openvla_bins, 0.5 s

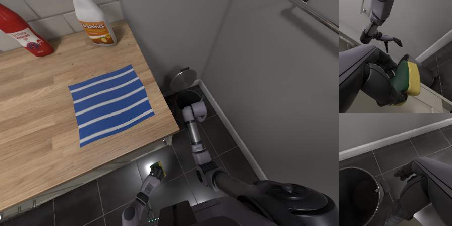R 192 -9 826, -31 -13 94, 81 49 33, 96, tips 15 -12 123, 26 104 125, 5 106 125, -16 106 122, -40 102 103. L -72 363 689, 9 -21 97, -65 73 22, 40, tips 15 -18 125, 23 -73 126, 5 -73 126, -12 -64 122, -32 -65 109. Base. Camera 1272, 0 -36 -93

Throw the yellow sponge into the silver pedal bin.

128 128 128 128 128 128 255 128 128 128 128 128 128 128 128 128 128 128 128 128 128 128 128 128 128 128 128 128 66 128 128 128 128 128 128 128 128 128 128 128 128 128 128 128 105 50 89
